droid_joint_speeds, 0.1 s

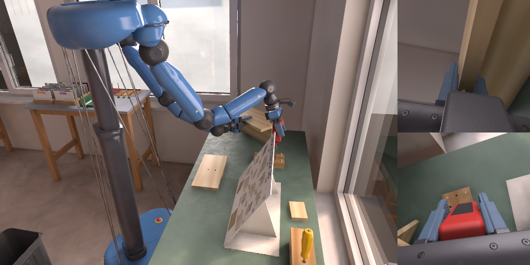R joints 11 24 91 -11 -98 -148, 606 -367 1001, 23 -25 -94, -73 -68 0, 46. L joints -40 24 39 -114 -50 36, 647 -53 933, 100 8 -1, -1 -1 -100, 19. Torso joints 765. Base. Camera -265 -1304 1648, 38 81 -46, 89 -45 -6

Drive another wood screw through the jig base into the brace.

[-0.01, -0.02, -0.07, 0.00, 0.08, 0.02, 0.62, 0.00, 0.00, -0.01, 0.00, 0.00, 0.00, 1.00, 0.000, 0.000, 0.000, 0.00]
